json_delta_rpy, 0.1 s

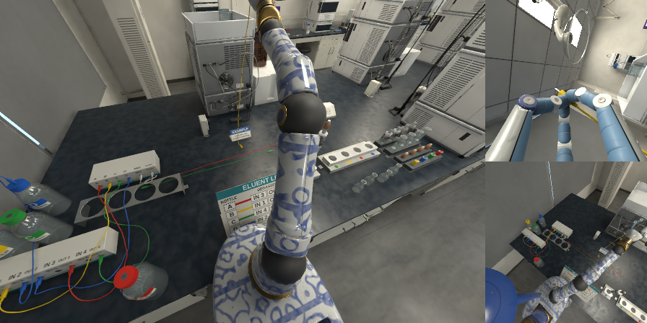R 762 -204 815, 84 -14 52, 54 27 -80, 0, tips 0 -3 138, 10 2 143, -11 2 143. Base. Camera 14 124 797, 62 -23 -75, -35 -94 0

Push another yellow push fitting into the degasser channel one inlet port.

{"arm": {"position": {"x": -7.9, "y": 0.2, "z": 10.2}, "rotation": {"roll": -0.2, "pitch": -0.8, "yaw": 0.0}, "grip": 0.14}}
